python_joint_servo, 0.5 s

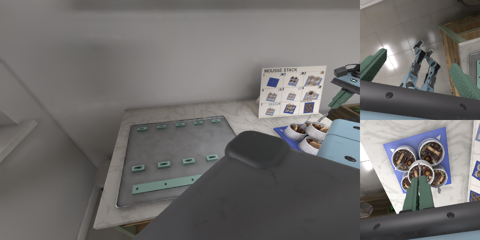R joints 97 120 -71 66 93 -99 -112, 76 -811 238, 0 1 -100, 86 -50 0, 2. L joints 143 74 -86 129 121 -111 90, 303 332 335, -1 0 -100, 49 -87 -1, 110. Torso joints 456. Base. Head -39 42. Camera 148 -53 539, 57 -47 -67, -64 -77 0
right.servo_j([1.697, 2.088, -1.243, 1.157, 1.630, -1.734, -1.949])
right.gripper.move(0.002)
left.servo_j([2.501, 1.300, -1.507, 2.254, 2.114, -1.940, 1.577])
left.gripper.move(0.110)
torso.move(0.456)
base.move(0.000, 0.000, 0.000)
head.move(-0.689, 0.733)

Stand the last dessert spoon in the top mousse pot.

right.servo_j([1.716, 2.026, -1.334, 0.938, 1.616, -1.661, -2.118])
right.gripper.move(0.000)
